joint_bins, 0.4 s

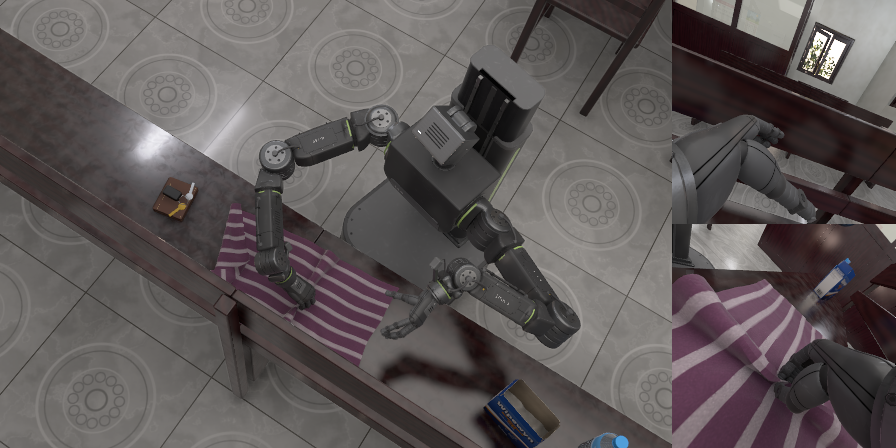R joints 80 29 -88 80 116 -68 -66, 508 -34 11, 0 1 -100, -33 94 1, 0, tips 14 37 100, 17 48 104, 4 49 104, -11 49 103, -23 50 92. L joints 118 76 -78 133 64 -68 127, 478 213 380, 61 -67 -43, -76 -64 -8, 81, tips 13 10 103, 18 -89 104, 3 -89 105, -11 -90 102, -24 -88 86. Torso joints 272. Camera 1048 469 2161, -32 -26 -91, -74 67 7

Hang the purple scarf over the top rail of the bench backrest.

128 128 128 128 128 128 128 19 127 124 131 129 130 129 127 129 129 128 127 128 128 126 128 128 128 128 128 128 128 128 255 128 128 128 128 128 128 128 128 128 128 128 128 128 128 128 128
